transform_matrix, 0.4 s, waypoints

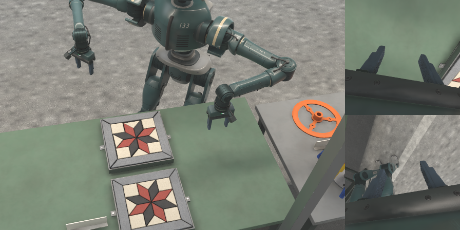R 331 -360 152, 0 1 -100, -10 -100 -1, 70. L 330 360 151, 0 0 -100, 67 -75 0, 70. Base. Camera 1519 650 1584, -60 -26 -76, -46 89 6
right matrix: 0.995 -0.100 -0.004 0.331 -0.100 -0.995 0.007 -0.360 -0.005 -0.006 -1.000 0.152; gripper: 0.070
left matrix: 0.745 0.667 0.001 0.330 0.667 -0.745 0.005 0.360 0.004 -0.003 -1.000 0.151; gripper: 0.070
base: 0.000 0.000 0.000

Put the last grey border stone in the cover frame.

done
